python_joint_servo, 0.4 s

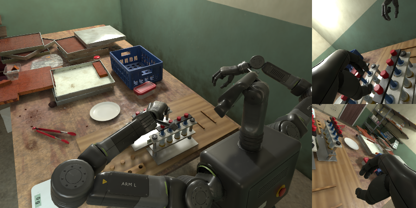R joints 136 85 -108 104 126 -55 -35, 497 -340 270, 23 25 -94, 63 70 34, 30, tips 15 24 124, 23 69 125, 7 69 125, -10 40 66, -21 39 60. L joints 144 61 -119 136 68 -26 47, 439 78 268, 29 -35 -89, -57 68 -46, 30, tips 15 -24 124, 24 -69 126, 6 -70 126, -10 -40 66, -22 -39 59. Torso joints 151. Base. Camera -122 467 886, 66 -42 -62, -53 -85 1
right.servo_j([2.379, 1.482, -1.882, 1.807, 2.202, -0.965, -0.604])
right.gripper.move(0.030)
right.move_thumb(0.015, 0.024, 0.124)
right.move_index(0.023, 0.069, 0.125)
right.move_middle(0.007, 0.069, 0.125)
right.move_ring(-0.010, 0.040, 0.066)
right.move_little(-0.021, 0.039, 0.060)
left.servo_j([2.515, 1.067, -2.072, 2.376, 1.186, -0.449, 0.823])
left.gripper.move(0.030)
left.move_thumb(0.015, -0.024, 0.124)
left.move_index(0.024, -0.069, 0.126)
left.move_middle(0.006, -0.070, 0.126)
left.move_ring(-0.010, -0.040, 0.066)
left.move_little(-0.022, -0.039, 0.059)
torso.move(0.151)
base.move(0.000, 0.000, 0.000)

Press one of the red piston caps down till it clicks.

right.move_little(-0.022, 0.039, 0.059)
left.servo_j([2.514, 1.064, -2.071, 2.375, 1.185, -0.451, 0.826])
left.gripper.move(0.034)
left.move_thumb(0.042, -0.039, 0.120)
left.move_index(0.025, -0.095, 0.124)
left.move_middle(0.006, -0.085, 0.128)
left.move_ring(-0.010, -0.040, 0.075)
left.move_little(-0.021, -0.038, 0.062)
